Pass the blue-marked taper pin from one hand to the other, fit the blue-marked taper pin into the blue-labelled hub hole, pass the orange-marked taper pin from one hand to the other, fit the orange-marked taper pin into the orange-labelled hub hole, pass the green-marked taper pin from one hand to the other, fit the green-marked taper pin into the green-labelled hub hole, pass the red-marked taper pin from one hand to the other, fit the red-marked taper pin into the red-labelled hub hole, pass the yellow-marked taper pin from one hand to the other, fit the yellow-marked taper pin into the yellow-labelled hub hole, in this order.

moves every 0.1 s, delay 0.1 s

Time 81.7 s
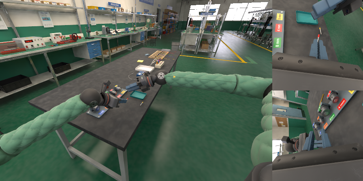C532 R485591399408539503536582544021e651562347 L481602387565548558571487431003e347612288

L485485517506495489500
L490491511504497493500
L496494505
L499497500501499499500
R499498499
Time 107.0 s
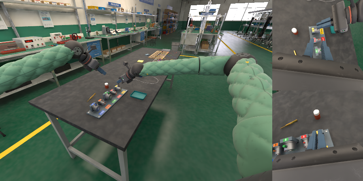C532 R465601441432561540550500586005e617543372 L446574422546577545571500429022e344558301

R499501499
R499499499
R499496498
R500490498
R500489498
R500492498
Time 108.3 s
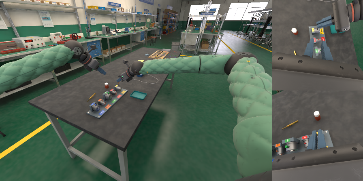C532 R465598441432562539550500586005e617542371 L447574421546577545571500429022e344558300

R499500498501500500500
R499502499501500501500
R499502499
R500503499
R500503498
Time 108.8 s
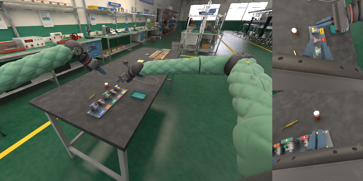C532 R465599441432561540550500586005e618543371 L447574421546577545571500429022e344558300

R499503498
R499502498e492499504
Re492499504
hold
hold
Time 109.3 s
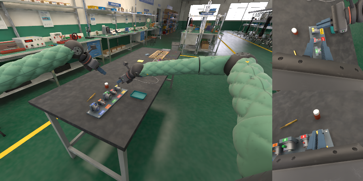C532 R465601441432561540550500586005e617542371 L447573421546577545571500429022e344558300

hold
R500501499
R500505498
R499509498
R499511498
R499509498
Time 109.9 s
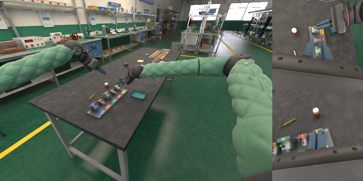C532 R465604441432561540550500586005e617544372 L447573421546577545571500429022e344558300

R499506498
hold
R499499498
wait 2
R499499498500500500510
R499499498500500500508
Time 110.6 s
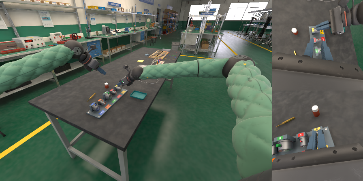C532 R465606441432561540550500586005e617545372 L446573421546577545571500429022e344558300

hold
hold
R500495499498500496500
R499489499495500490500
R498486499492500485500
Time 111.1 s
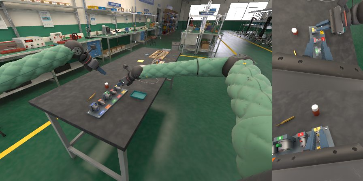C532 R465606441434565539551500586013e616545372 L447574421545577545571500429022e344558300

R500492499490500483500e470478511
R502498500490500483500e469482511
R503499500490500483500
R503499500490500483500
R503500500490500483500
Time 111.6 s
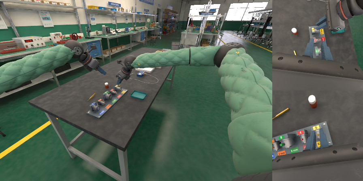C532 R466604442456586525550500586013e605533376 L447574421546577545571500429022e344558300

R503500501491500483500
R503499500491500483500
R502502500493500486500
R501508499
R501513499499500498500
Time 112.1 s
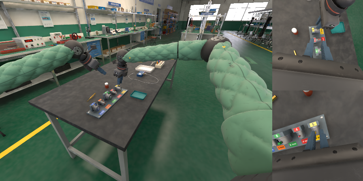C532 R467605442481598511550500587013e590527380 L447573421546577545571500429022e344558300

R501514499e489509505
R500512499 L500498499
hold
R500508499
hold
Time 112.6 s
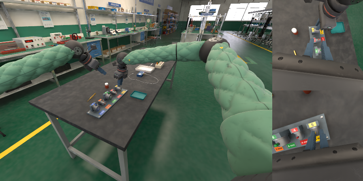C532 R467608443481598511550500587013e588528381 L447573422545577545571500429022e344558301

hold
R500501499
R499496498
R497494495
R495495491
R496501492
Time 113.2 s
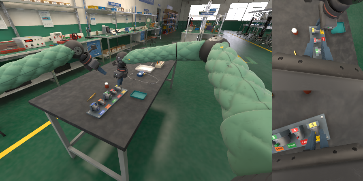C532 R467608442482598510550500586013e589527380 L447574422546577545571500429022e345558300

R498506496
R500506498
hold
hold
hold
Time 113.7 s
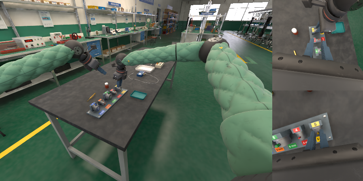C532 R466610440482598510550500586013e588528380 L447573421546577545571500429022e344558300

hold
hold
R499498499500500500487
hold
hold
hold
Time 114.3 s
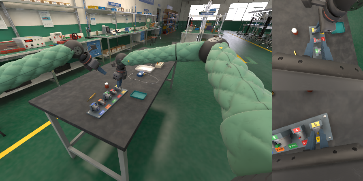C532 R466610440482598511550500586006e588528381 L447573421546577545571500429022e344558300

hold
hold
R500497498
R500495498
hold
R499494498
hold
hold
R499494498500500500517
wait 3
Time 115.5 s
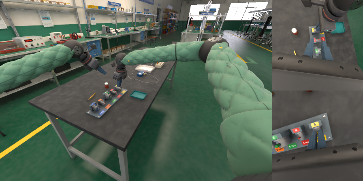C532 R466610440482598510550500586005e588528380 L447573421546577545571500429022e344557300

hold
hold
hold
hold
R501499499 L498497498
R500495499 L496493496
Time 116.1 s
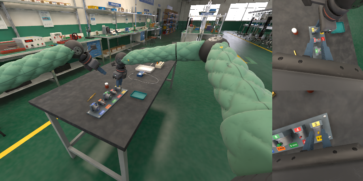C532 R466608440482598511550500587022e588528381 L447573421546577545571500429022e344558300

R500486498 L492483491
R501476497 L487472486
R503465497e497489498 L484466483
R504457496 L485468484
R504453496 L489477487
